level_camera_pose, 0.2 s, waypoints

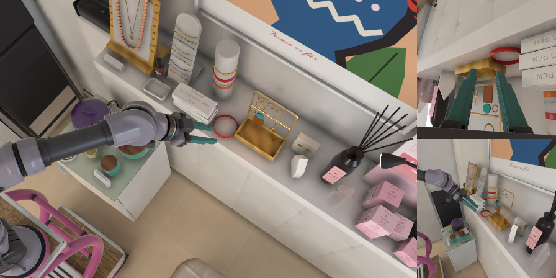R 35 1018 398, 74 66 15, -20 0 98, 28. Camera 1088, 3 94 35, 100 -3 0
R509754349574566515480500598028

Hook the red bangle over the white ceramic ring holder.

R510755350575564514482500598028
